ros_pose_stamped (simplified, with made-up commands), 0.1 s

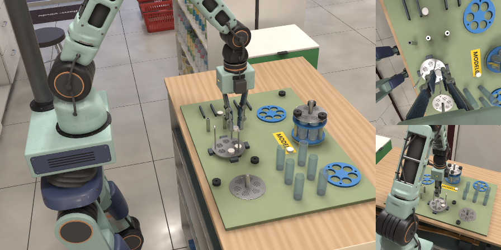R 459 -1 97, -1 -1 -100, 100 3 -1, 18. Base. Camera 148 -1032 832, 13 82 -56, 98 -20 -7
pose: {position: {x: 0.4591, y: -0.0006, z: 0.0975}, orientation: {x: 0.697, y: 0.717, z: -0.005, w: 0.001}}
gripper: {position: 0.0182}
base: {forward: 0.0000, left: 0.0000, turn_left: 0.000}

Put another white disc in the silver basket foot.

pose: {position: {x: 0.4581, y: -0.0003, z: 0.0724}, orientation: {x: 0.697, y: 0.717, z: -0.003, w: 0.002}}
gripper: {position: 0.0105}
base: {forward: -0.0001, left: 0.0001, turn_left: 0.000}
